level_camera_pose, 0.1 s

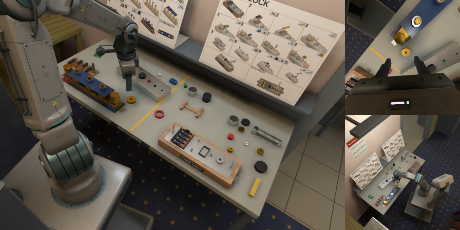R -116 618 707, 0 100 0, -30 0 95, 65. Base. Camera 745, 8 75 66, 99 -11 0
R471655427500600500470500595065 B500500500

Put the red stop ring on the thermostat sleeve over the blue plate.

R487655421500600500442500581060
